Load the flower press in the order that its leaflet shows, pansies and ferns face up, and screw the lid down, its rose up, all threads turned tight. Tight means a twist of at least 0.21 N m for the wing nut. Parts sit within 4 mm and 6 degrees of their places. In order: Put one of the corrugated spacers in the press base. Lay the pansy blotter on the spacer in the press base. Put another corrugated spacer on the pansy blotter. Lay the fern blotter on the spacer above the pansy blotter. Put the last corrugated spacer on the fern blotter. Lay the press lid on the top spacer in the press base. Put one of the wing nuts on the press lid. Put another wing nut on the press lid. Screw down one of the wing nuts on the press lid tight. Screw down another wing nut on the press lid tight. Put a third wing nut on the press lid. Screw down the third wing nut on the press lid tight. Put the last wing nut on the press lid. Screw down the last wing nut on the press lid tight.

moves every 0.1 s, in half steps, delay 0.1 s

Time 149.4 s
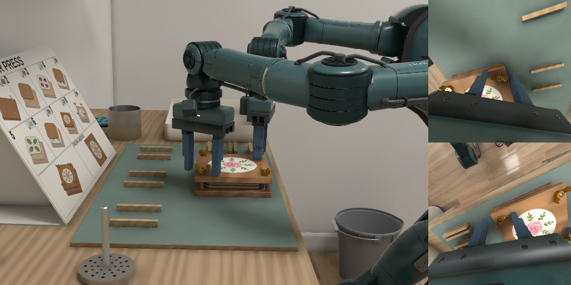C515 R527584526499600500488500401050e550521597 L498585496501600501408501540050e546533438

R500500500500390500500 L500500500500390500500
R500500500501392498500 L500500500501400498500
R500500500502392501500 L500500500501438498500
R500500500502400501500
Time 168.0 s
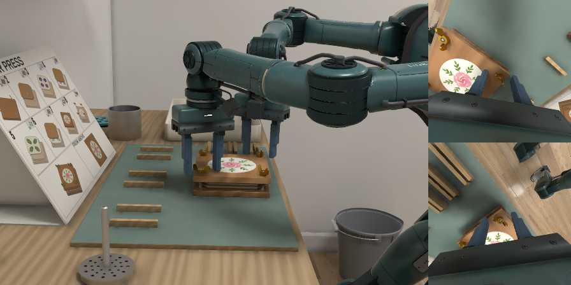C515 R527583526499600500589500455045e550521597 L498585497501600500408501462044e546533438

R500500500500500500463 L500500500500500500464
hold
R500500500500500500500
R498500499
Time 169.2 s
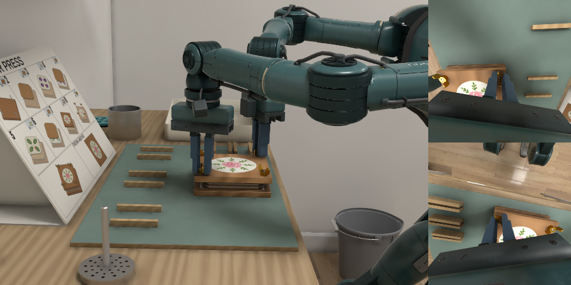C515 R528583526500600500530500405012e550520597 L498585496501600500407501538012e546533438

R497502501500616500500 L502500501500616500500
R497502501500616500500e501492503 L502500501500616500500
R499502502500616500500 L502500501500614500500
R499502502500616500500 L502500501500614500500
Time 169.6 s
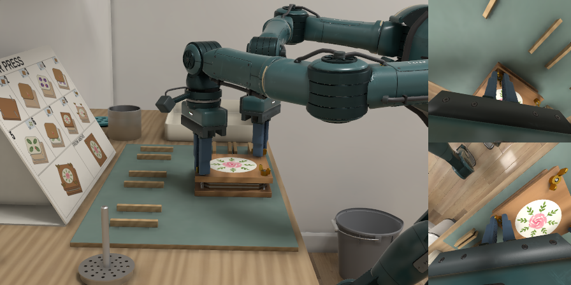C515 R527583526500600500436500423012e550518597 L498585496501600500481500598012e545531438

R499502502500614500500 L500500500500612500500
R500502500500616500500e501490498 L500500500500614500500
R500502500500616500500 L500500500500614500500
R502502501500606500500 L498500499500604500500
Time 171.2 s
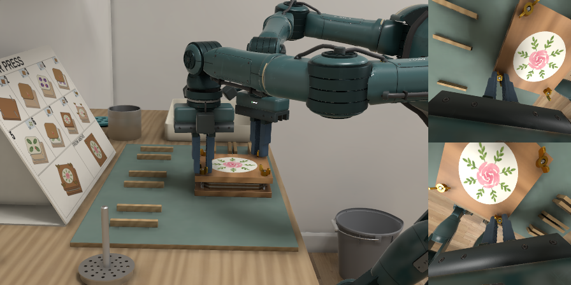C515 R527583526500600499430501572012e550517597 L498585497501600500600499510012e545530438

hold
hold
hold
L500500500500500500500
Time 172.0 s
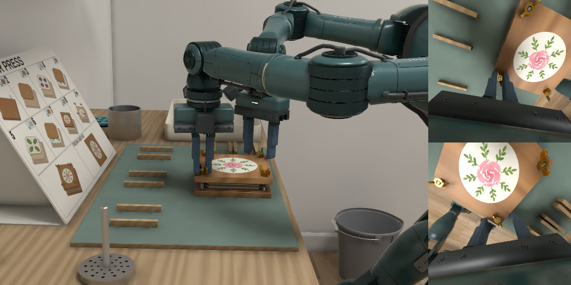C515 R527584526500600500421500562050e550517596 L498585497501600500600499510012e545530438

R500500500500398500500
R500500500500398500500
R500500500500398500500
R500500500500398500500
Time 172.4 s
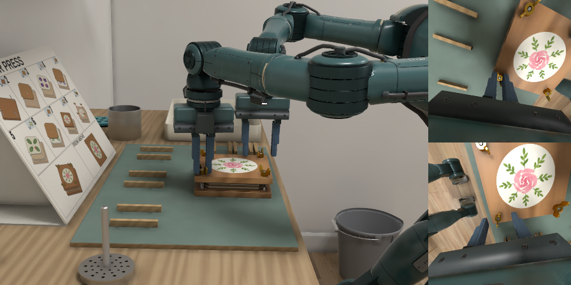C515 R527583526500600499401500489050e550518597 L498585497501600500600499510012e545530438

R500500500500398500500
R500500500500398500500e500502500
R500500500500398500500
R500500500500398500500
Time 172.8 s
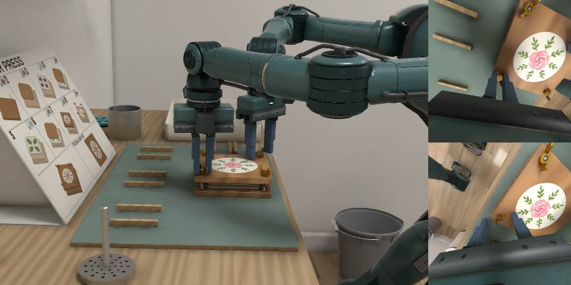C515 R527584526500600499445499416050e550519597 L498585497501600500600499510012e545530438

R500500500500398500500
R500500500500398500500
R500500500500398500500
R500500500500398500500e500498500
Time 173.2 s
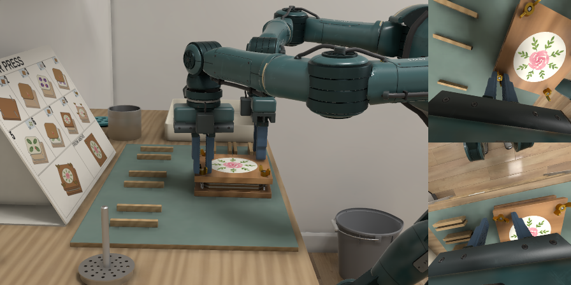C515 R527584526500600499510499401050e550521597 L498585497501600500600499510012e545530438

R500500500500404500500
R500500500501440503500
hold
hold
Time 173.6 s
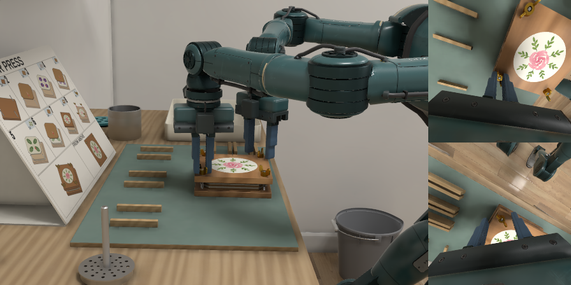C515 R527584526500600500568500427050e550521597 L498585497501600500600499510012e545530438

R500500500500500500500
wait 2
R500500500500500500460
R500500500500500500460
R500500500500500500460
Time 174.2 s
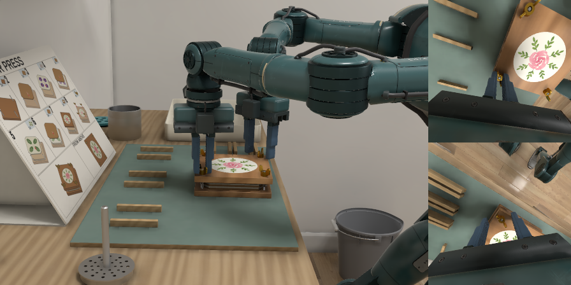C515 R527584526500600500569500428045e550521597 L498585497501600500600499510012e545530438

R500500500500500500460
hold
hold
hold
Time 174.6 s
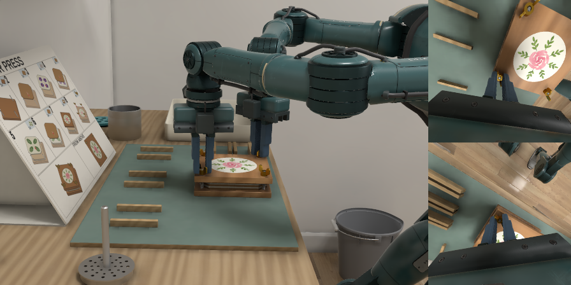C515 R528584526500600500569500428012e550521597 L498585497501600500599499510012e545530438

L501500498
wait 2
R497500501502546501500 L501500498500546500500
R497500501502584501500 L501500498500584500500
R496500505502562501500 L501500498498562499500
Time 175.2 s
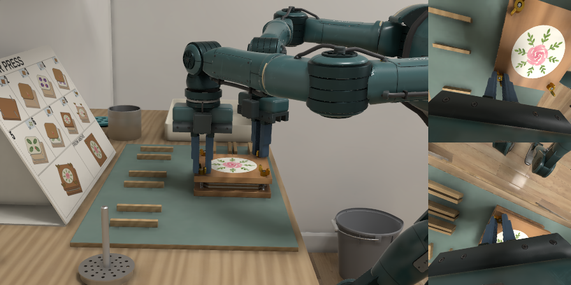C515 R528584525500600500553499415012e550521597 L498585497501600500599499489012e545530438

R496500505501526503500 L503500499497526501500
L503500497
hold
R494500506502506501524 L504500495498506499524
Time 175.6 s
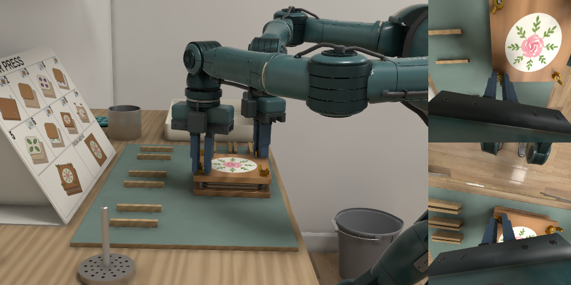C515 R528584525500600499538499407012e550521597 L498585497500600500596500472012e545530439

hold
hold
hold
hold
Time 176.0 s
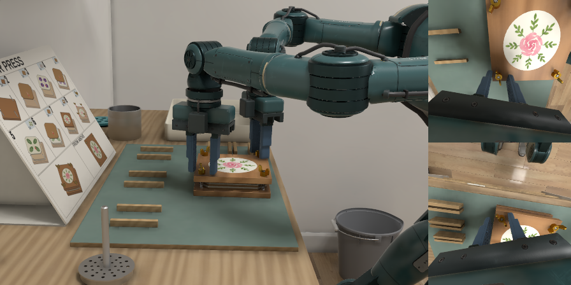C515 R527584526500600500536500407036e550521597 L498585496501600500595499470036e545530438

hold
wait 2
R500482500 L500482500
R499464504499500502500 L501460496501500503500
R491454520495500515500 L509438480504500514500
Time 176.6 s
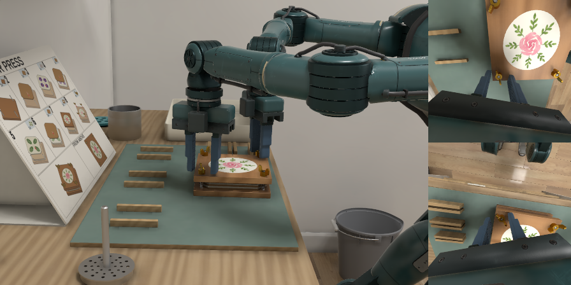C515 R527582526500600500535500407036e550520597 L498583496501600499595499469036e545529438

R480448540492500529500 L518424460508500526500
R471450555491500539500e544472574 L526424443511500537500
R466460562490500543500e554480582 L531436433512498546500
R467470565487500544500 L532458431513500549500
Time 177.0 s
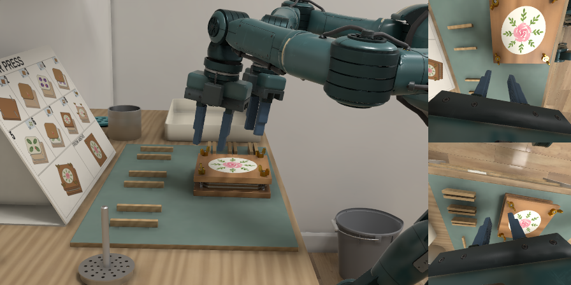C515 R523571534480598495535502406036e556514608 L502568488481598505593519470036e551523422

R467476567488500547500 L532478431514500547500
R467486567488500547500 L533504433512500546500
R471494562489500545500 L531522439512500544500
R476500551490500537500 L525524451510500533500
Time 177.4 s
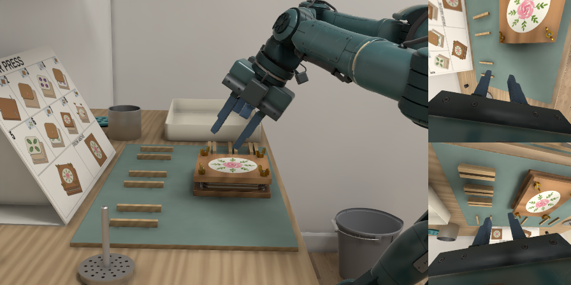C515 R516566549448584486534506406036e571517626 L509563473447584514580555475036e569525397

R484502535494500525500 L517520468506502521500
R491502520498500512500 L509512486
R497500508499500504500 L503504497501500503500
hold
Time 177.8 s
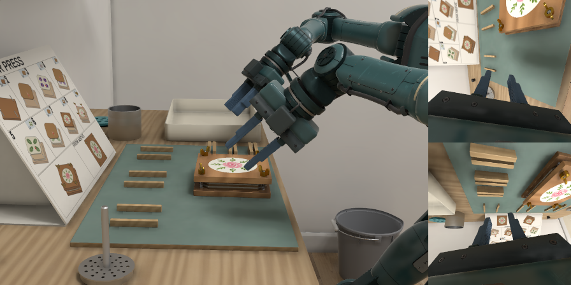C515 R512566557432571482533508406036e581522635 L513567465433572519568570477036e582530387

hold
hold
hold
hold
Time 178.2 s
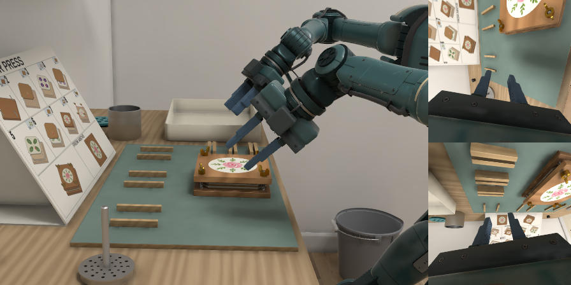C515 R512566557431571482532507406036e582522635 L513567465432571519568570478036e582530387

hold
hold
hold
hold
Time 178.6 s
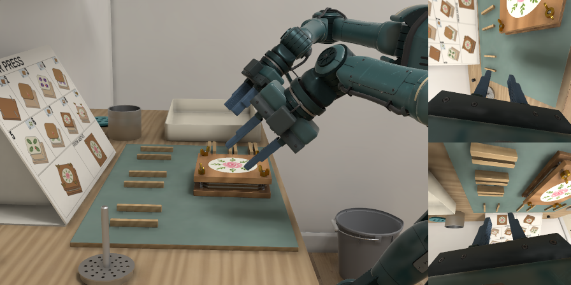C515 R512566557432571482532507406036e582522635 L513567465432571519568570478036e582530387

done
